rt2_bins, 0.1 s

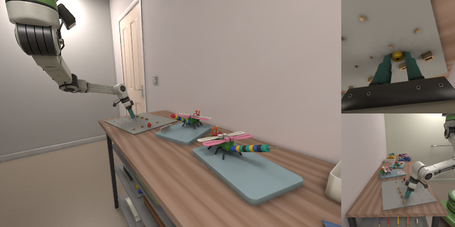R 885 230 29, 30 -17 -94, 49 87 0, 33. Base. Camera 154 -761 325, 75 62 -23, 63 -77 -1

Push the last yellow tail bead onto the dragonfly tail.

0 128 128 128 127 129 128 187 128 128 128
